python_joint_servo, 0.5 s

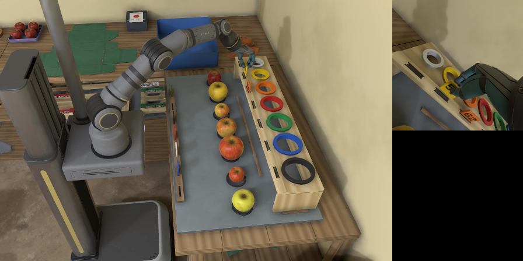R joints -23 48 20 54 -47 51 54, 616 300 179, 6 0 -100, 100 0 6, 0, tips 12 34 104, 18 46 105, 4 47 105. Torso joints 512. Base. Camera 279 -925 1028, 7 71 -70, 99 -10 0
arm.servo_j([-0.407, 0.839, 0.344, 0.945, -0.813, 0.897, 0.934])
arm.gripper.move(0.000)
arm.move_thumb(0.012, 0.034, 0.104)
arm.move_index(0.018, 0.046, 0.105)
arm.move_middle(0.004, 0.047, 0.105)
torso.move(0.512)
base.move(0.000, 0.000, 0.000)

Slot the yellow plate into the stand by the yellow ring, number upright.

arm.servo_j([-0.414, 0.812, 0.321, 1.021, -0.842, 0.842, 0.983])
arm.move_thumb(0.014, 0.044, 0.101)
arm.move_index(0.017, 0.040, 0.103)
arm.move_middle(0.004, 0.044, 0.104)
